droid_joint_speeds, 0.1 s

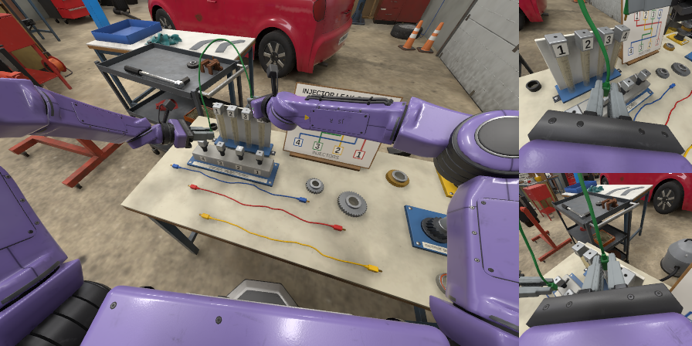R joints 116 15 65 85 37 32 71, 677 87 259, 78 51 -36, 56 -83 2, 14. L joints 147 26 -7 104 90 -53 58, 598 240 172, 57 -70 -42, -78 -62 -2, 14. Torso joints 656. Base. Camera 125 8 585, 61 6 -79, 10 -99 0

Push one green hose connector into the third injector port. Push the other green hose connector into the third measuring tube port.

[-0.18, -0.24, 0.01, -0.43, 0.02, -0.16, -0.01, 1.00, -0.17, 0.00, 0.13, -0.11, 0.00, 0.02, 0.02, 1.00, 0.000, 0.000, 0.000, 0.00]
